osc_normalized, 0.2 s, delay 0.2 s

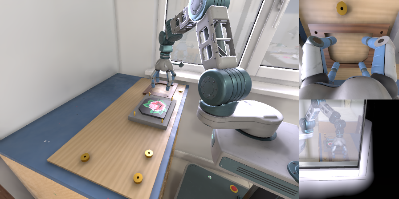R 514 -173 49, 1 0 -100, 59 81 0, 101, tips 0 -60 157, 60 0 157, 0 60 157, -60 0 157. Base. Camera 216 545 393, 40 -76 -51, -87 -49 4

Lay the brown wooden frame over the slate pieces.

[0.002, 0.001, -0.024, 0.000, 0.000, 0.000, -0.27, 0.000, 0.000, 0.000, 0.000, 0.000, 0.000, 0.000, 0.000, 0.000, 0.000, 0.000, 0.000, 0.000, 0.000, 0.000]
